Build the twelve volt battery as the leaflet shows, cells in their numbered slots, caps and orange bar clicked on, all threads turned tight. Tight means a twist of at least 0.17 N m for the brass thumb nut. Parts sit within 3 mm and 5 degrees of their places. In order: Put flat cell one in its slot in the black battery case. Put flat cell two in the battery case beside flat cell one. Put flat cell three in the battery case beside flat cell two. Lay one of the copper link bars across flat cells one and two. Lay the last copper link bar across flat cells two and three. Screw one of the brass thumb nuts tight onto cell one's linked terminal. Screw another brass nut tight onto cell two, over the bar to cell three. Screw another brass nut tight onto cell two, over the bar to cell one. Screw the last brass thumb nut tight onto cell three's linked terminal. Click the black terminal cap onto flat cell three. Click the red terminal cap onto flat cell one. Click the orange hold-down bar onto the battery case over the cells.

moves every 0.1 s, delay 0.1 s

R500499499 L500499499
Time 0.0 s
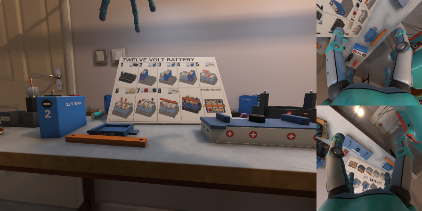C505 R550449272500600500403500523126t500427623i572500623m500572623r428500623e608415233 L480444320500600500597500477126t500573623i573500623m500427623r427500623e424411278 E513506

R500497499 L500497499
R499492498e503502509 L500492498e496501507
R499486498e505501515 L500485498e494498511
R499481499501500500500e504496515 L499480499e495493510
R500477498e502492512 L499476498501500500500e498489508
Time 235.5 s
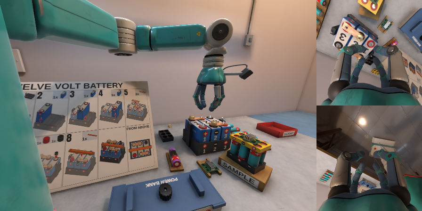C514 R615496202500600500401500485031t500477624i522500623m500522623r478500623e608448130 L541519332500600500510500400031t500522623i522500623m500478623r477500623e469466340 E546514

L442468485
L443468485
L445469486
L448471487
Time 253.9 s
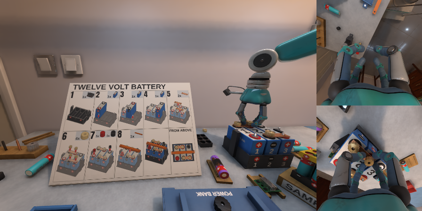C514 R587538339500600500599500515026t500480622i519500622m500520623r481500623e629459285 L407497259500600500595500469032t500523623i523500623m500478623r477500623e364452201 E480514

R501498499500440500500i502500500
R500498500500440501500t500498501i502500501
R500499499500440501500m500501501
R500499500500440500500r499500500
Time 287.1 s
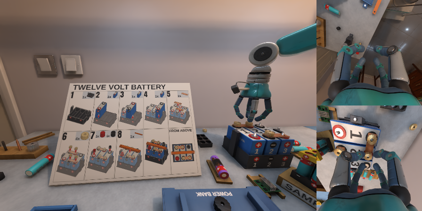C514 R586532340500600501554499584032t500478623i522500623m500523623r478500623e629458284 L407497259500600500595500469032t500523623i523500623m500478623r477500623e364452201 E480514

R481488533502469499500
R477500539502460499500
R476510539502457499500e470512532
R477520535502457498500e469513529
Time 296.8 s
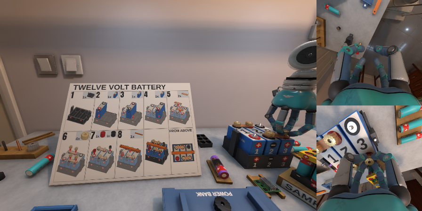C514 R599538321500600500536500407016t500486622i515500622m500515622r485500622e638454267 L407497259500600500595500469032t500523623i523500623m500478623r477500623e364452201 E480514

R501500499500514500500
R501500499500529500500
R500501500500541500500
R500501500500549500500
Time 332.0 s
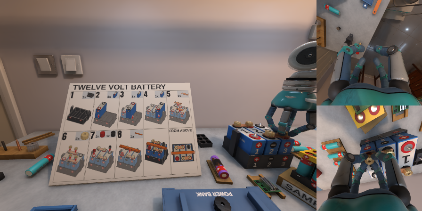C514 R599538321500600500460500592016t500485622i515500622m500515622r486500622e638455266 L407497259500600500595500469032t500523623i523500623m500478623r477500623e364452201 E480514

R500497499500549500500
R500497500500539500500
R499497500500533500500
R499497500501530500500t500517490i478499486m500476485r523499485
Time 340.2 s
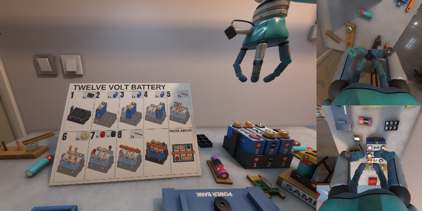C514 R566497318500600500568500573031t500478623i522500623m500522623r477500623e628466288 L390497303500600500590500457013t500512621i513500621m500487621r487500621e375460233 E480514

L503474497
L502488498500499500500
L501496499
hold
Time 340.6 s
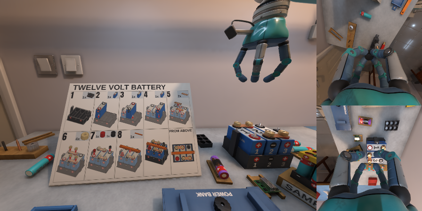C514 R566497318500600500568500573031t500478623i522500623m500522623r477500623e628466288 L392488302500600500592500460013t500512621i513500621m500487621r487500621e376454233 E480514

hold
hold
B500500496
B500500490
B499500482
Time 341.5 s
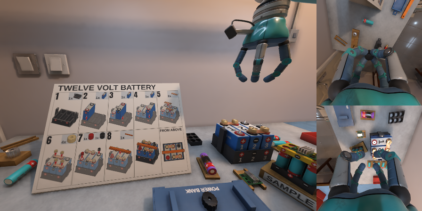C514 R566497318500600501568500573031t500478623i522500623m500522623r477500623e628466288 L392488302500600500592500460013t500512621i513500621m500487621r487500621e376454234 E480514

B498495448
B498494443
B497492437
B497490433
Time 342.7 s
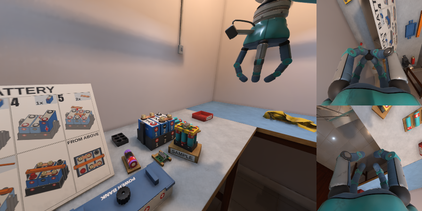C514 R566497318500600501568500573031t500478623i522500623m500522623r477500623e626466292 L392488303500600500592500460013t500512621i513500621m500487621r487500621e376454230 E480514

L500499500 B500469411
B502466412
R501499500 B502463423
B502461436
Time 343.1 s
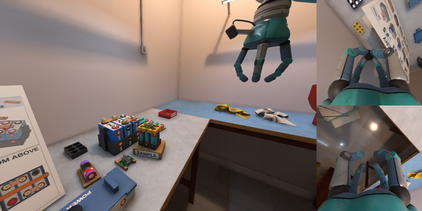C514 R566497318500600501568500573031t500478623i522500623m500522623r477500623e626466292 L392488303500600500592500460013t500512621i513500621m500487621r487500621e376454230 E480514

B501459439
B501456437
B501454440
L501499500 B500453444
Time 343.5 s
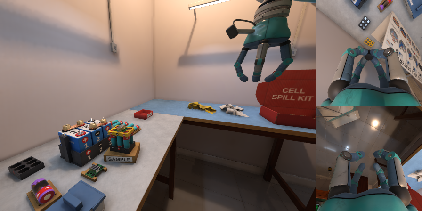C514 R566497318500600501568500573031t500478623i522500623m500522623r477500623e629466288 L392488302500600500592500460013t500512621i513500621m500487621r487500621e377454234 E480514

R499499500 B500450459
B500448462
B500447461
R502500502 B500445475
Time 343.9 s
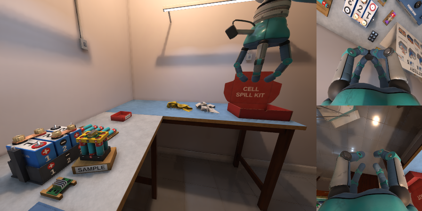C514 R566497318500600501568499573031t500478623i522500623m500522623r477500623e627466291 L392488302501600500592500460013t500512621i513500621m500487621r487500621e376454231 E480514

B499443486
R498497498 L497499497 B498442488
L500497496 B498442486
B498442485
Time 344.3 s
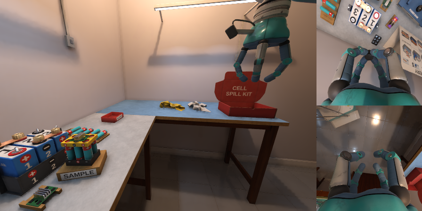C514 R566497318500600501568500573031t500478623i522500623m500522623r477500623e628466288 L392488302500600500592500460013t500512621i513500621m500487621r487500621e377454233 E480514

hold
hold
R499498498
hold
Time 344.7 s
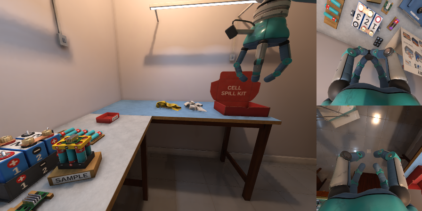C514 R566497318500600500568500573031t500478623i522500623m500522623r477500623e629466287 L392488302500600500592499460013t500512621i513500621m500487621r487500621e377454233 E480514

hold
hold
hold
hold
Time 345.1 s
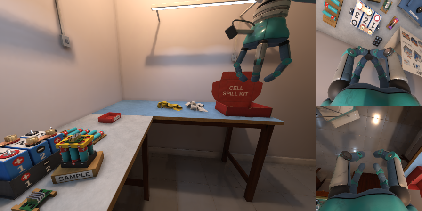C514 R566497318500600500568500573031t500478623i522500623m500522623r477500623e628466288 L392488302500600500592500460013t500512621i513500621m500487621r487500621e377454233 E480514

hold
hold
B500500500 E505500
Li460500457m500540457r540500460 E523500
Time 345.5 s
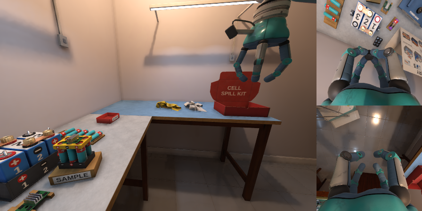C514 R566497318500600501568500573031t500478623i522500623m500522623r477500623e628466288 L392488302500600500592500460013t500512621i513500621m500487621r487500621e377454234 E480514

E554500
R503499498500501500500 L503500503500501500500 E588500
R503498496 L503497499 E617500
R500498498 L500497497500500500500 E636500
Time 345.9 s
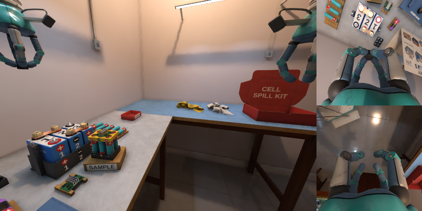C514 R588497299500600500584500554031t500478623i522500623m500522623r477500623e641466254 L416488326500600500579500438013t500512621i513500621m500487621r487500621e383454263 E494514

R498499501500499500500 L497499499500499500500 E642500
R499499502 L498500500 E634500
E613500
E581500
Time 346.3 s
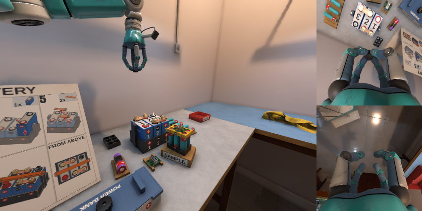C514 R616497238500600500600500499031t500478623i522500623m500522623r477500623e636466172 L487488356500600500532500405013t500512621i513500621m500487621r487500621e426454321 E528514

hold
hold
hold
hold
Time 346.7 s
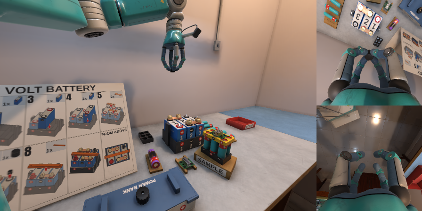C514 R617497214500600500598500478031t500478623i522500623m500522623r477500623e622466144 L516488356500600500511500401013t500512621i513500621m500487621r487500621e449454335 E540514

hold
hold
hold
L504504501500499500500
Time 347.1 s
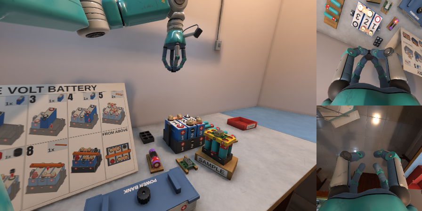C514 R617497213500600500597500478031t500478623i522500623m500522623r477500623e622466144 L517488356500600500511500401013t500512621i513500621m500487621r487500621e450454335 E540514

L511512504500497500500
L521524508500495500500
L530535512500493500500
L533546514500491500500
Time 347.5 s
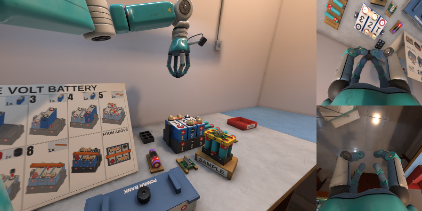C514 R617497213500600500597500477031t500478623i522500623m500522623r477500623e622466144 L523496359500600499516499401013t500512621i513500621m500487621r487500621e454457335 E540514

L532551513501491500500
L522553509501491500500
L513550505501492499500
L505538502500494499500
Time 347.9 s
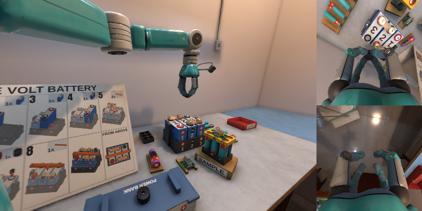C514 R617497213500600500597500478031t500478623i522500623m500522623r477500623e622466144 L535518363500600499529500404013t500512621i513500621m500487621r487500621e468467333 E540514

L502523500500496499500
L500509499
hold
hold
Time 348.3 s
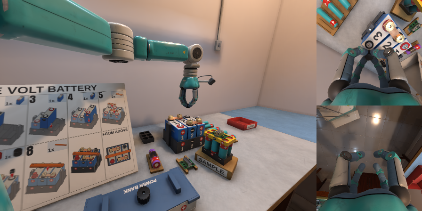C514 R617497213500600500597500477031t500478623i522500623m500522623r477500623e622466144 L536528364501600499534499406013t500512621i513500621m500487621r487500621e470474333 E540514

hold
L500506499
L500513499
L499518500
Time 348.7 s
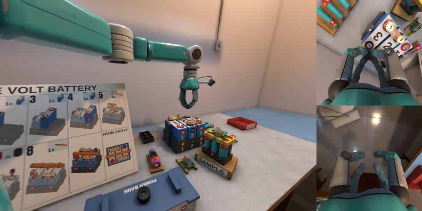C514 R617497213500600500597500478031t500478623i522500623m500522623r477500623e622466144 L536530364501600499534499406013t500512621i513500621m500487621r487500621e470474333 E540514

L499518500
L499516499
L499511499501500501500
L500506499
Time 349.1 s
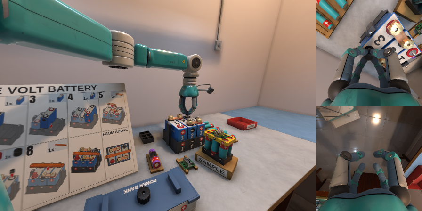C514 R617497213500600500597500478031t500478623i522500623m500522623r477500623e622466144 L536537364501600499534499406013t500512621i513500621m500487621r487500621e470478333 E540514

L500501499500500500500
hold
L499500500
hold
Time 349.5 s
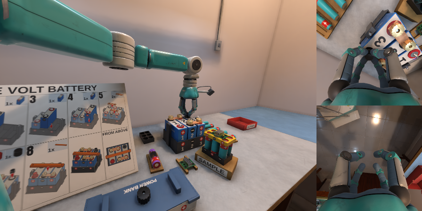C514 R617497213500600500597500478031t500478623i522500623m500522623r477500623e622466144 L536538364500600500534500406013t500512621i513500621m500487621r487500621e470479333 E540514

L499503500
L499506500
L499509500
L499512500
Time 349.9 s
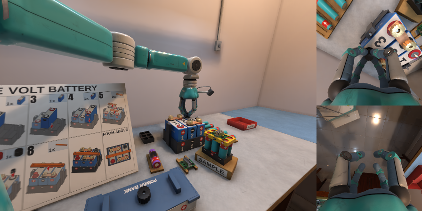C514 R617497213500600500597500478031t500478623i522500623m500522623r477500623e622466144 L536539364501600500534500406012t500512621i513500621m500487620r487500621e471479333 E540514

L499512500
Lt500471474i461500459m500539459r540500458
hold
hold
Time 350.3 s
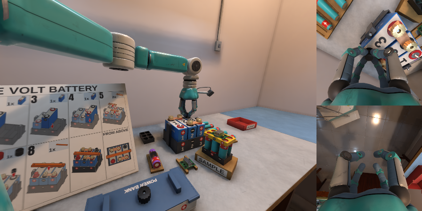C514 R617497213500600500597500478031t500478623i522500623m500522623r477500623e622466144 L537539364501600500534500406012t500512620i513500620m500487620r487500620e471480334 E540514

L499507499
L499503499
L499500500
L499497500
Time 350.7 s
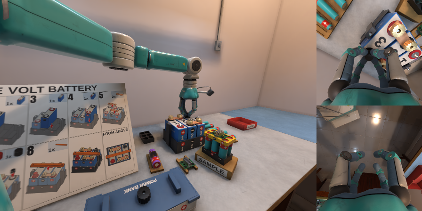C514 R617497213500600500597500478031t500478623i522500623m500522623r477500623e622466144 L536539364500600500534500406012t500512620i513500620m500487620r487500620e470479333 E540514

L499496499
hold
hold
hold
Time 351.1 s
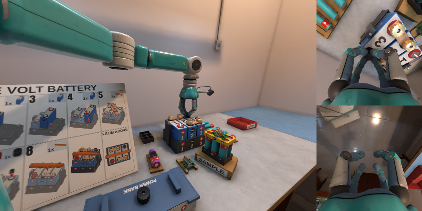C514 R617497213500600500597500478031t500478623i522500623m500522623r477500623e622466144 L536539364500600500534500406012t500512620i513500620m500487620r487500620e470479333 E540514

R499499499 Lt500483489i475500483m500525483r525500483
Lt500500499i499500500m500501500r501500500
Lt500501500i501500500m500499500r499500500
Lt500502500i502500500m500498500r498500500
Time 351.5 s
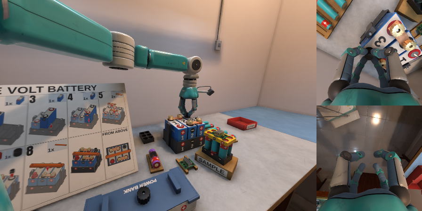C514 R617497213500600500597500477031t500478623i522500623m500522623r477500623e622466144 L536538364500600500534500406016t500514621i515500622m500485621r485500622e470479333 E540514

Lt500503499i502500499m500498499r498500499
hold
Lt500501500
Lm500499500r499500500
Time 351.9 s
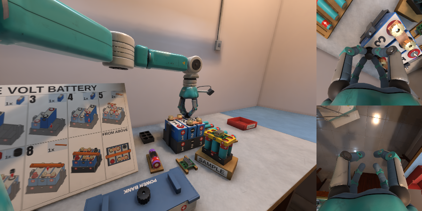C514 R617497213500600500597500478031t500478623i522500623m500522623r477500623e622466144 L536538364500600500534500406021t500517620i517500621m500483621r483500621e470479333 E540514

L499495500t500501501i503500501m500498501r497500501
L499488500t500503502i504500502m500496502r496500502
L494479499t500504502i505500502m500496502r495500502
L484472499500499500500t500504502m500496501
